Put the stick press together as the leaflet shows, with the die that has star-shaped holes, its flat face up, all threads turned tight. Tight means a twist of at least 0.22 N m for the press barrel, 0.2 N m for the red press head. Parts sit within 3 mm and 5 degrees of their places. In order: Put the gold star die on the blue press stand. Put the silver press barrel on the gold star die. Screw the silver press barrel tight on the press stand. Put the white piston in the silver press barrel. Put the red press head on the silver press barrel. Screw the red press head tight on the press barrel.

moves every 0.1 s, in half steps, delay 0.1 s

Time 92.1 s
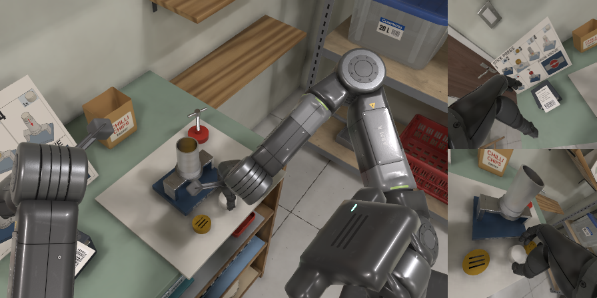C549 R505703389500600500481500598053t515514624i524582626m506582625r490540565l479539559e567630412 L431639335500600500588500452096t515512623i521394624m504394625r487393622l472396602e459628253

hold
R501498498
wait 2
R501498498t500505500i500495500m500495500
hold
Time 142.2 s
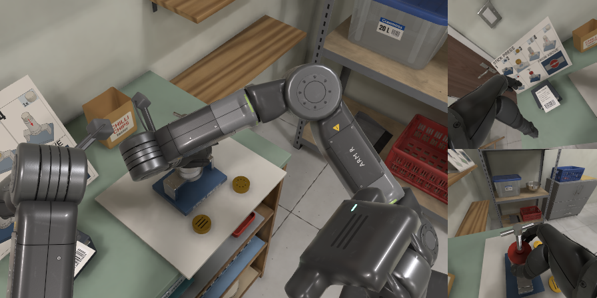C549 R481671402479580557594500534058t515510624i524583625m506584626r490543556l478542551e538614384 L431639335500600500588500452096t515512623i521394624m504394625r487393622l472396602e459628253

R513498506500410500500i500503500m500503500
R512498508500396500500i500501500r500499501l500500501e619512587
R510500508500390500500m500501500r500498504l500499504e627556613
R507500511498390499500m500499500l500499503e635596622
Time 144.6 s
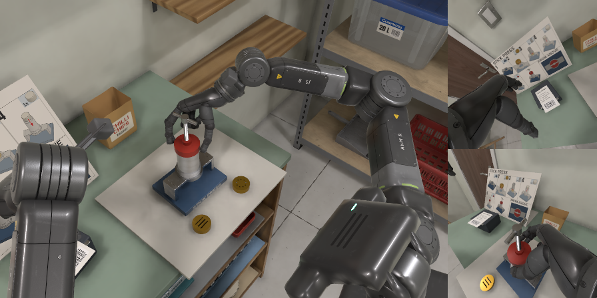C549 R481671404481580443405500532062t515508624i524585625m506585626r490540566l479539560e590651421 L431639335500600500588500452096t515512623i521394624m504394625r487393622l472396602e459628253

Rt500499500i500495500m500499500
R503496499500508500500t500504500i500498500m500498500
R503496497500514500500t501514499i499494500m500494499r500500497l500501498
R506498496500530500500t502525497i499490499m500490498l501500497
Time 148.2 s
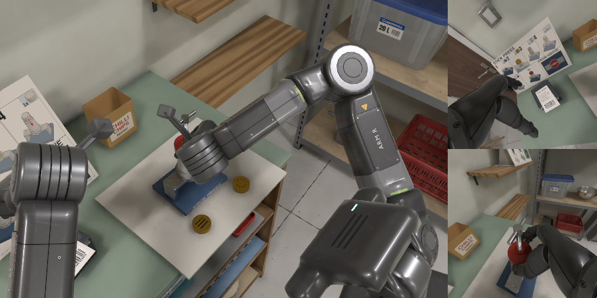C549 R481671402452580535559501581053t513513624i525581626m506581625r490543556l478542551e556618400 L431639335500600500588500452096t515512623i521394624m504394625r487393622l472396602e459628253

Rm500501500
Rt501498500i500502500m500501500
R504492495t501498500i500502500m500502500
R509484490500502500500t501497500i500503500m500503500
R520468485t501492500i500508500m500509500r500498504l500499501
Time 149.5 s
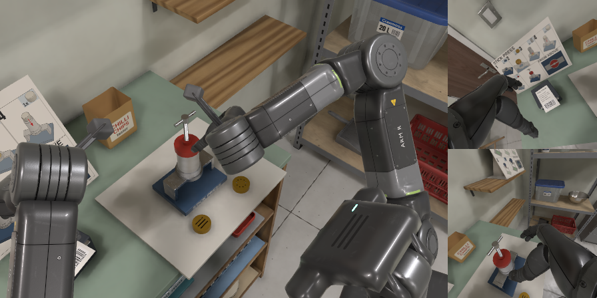C549 R496650392452580535560501580080t515499624i524594626m506594626r490540565l479538558e567610397 L431639334500600500588500452096t515512623i521394624m504394625r487393622l472396602e459628253

R508488494
R503494497
Rl500500501
Rl500500501
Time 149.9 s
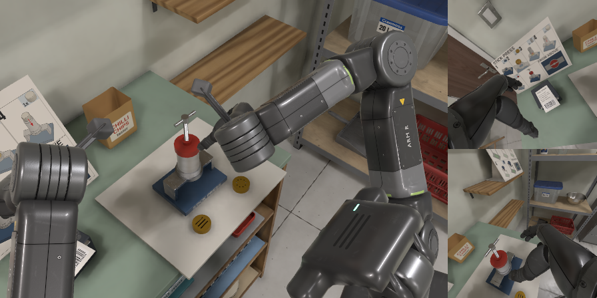C549 R498647390452580535560501580080t515499624i524594626m506594626r490540566l479539559e569608396 L431639335500600500588500452096t515512623i521394624m504394625r487393622l472396602e459628253

hold
hold
hold
hold
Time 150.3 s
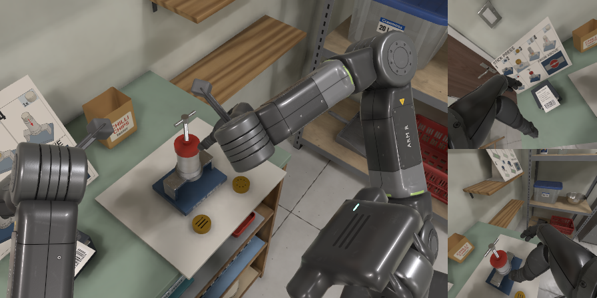C549 R498647390452580535560501580080t515499624i524594626m506594626r490540566l479539559e569608396 L431639335500600500588500452096t515512623i521394624m504394625r487393622l472396602e459628253

hold
hold
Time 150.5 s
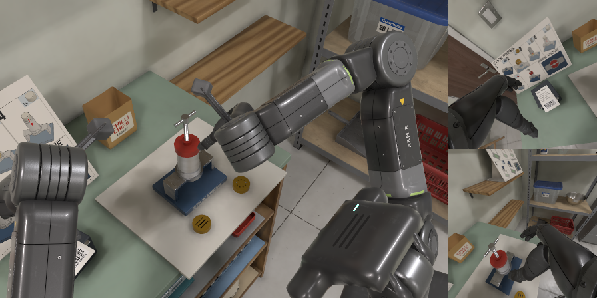C549 R498647390452580535560501580080t515499624i524594626m506594626r490540566l479539559e569608396 L431639335500600500588500452096t515512623i521394624m504394625r487393622l472396602e459628253

hold
hold
L503498499
done
